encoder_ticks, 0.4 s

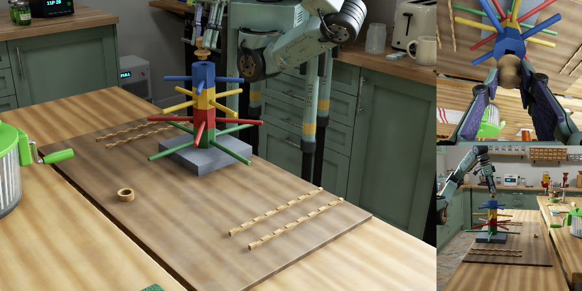R joints -62 116 40 112 57 109 126, 563 -39 324, 29 -7 -95, 24 97 0, 29. Torso joints 603. Base. Camera 1686 476 621, -83 -35 -43, -39 92 -1
1342,3363,2500,3320,2701,3294,3477,29,603,0,0,2048

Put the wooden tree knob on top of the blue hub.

1338,3354,2500,3335,2698,3291,3470,20,603,0,0,2048
